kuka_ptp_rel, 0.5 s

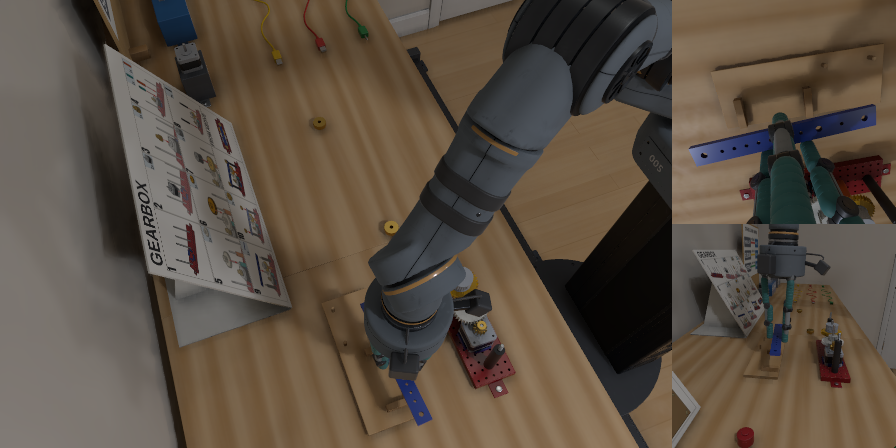R joints 47 -71 52 93 -11 41 -20, 545 57 85, 1 0 -100, 56 -83 0, 33. Torso joints 822. Base. Camera 666 251 868, -12 -48 -87, -95 32 -5

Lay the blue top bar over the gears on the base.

PTP_REL {A1 7.75, A2 -10.08, A3 -15.42, A4 16.46, A5 0.91, A6 -1.40, A7 4.28}
GRIP(0.0)
